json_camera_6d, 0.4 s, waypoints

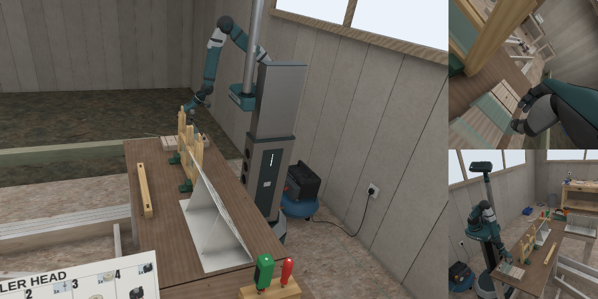R -229 -170 1843, -14 77 62, -94 10 -34, 25, tips 15 27 124, 21 67 125, 4 67 125. Base. Camera 929, 9 -87 -49
{"arm": {"position": [-0.229, -0.170, 1.843], "rotation": [0.321, 0.627, -0.710, -0.936, 0.096, -0.339], "gripper": 0.025, "thumb": [0.015, 0.027, 0.124], "index": [0.021, 0.067, 0.125], "middle": [0.004, 0.067, 0.125]}, "base": [0.000, 0.000, 0.000]}

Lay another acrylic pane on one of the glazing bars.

{"arm": {"position": [-0.230, -0.160, 1.848], "rotation": [0.321, 0.627, -0.710, -0.936, 0.096, -0.339], "gripper": 0.026, "thumb": [0.015, 0.026, 0.124], "index": [0.021, 0.068, 0.125], "middle": [0.004, 0.067, 0.125]}, "base": [0.000, 0.000, 0.000]}
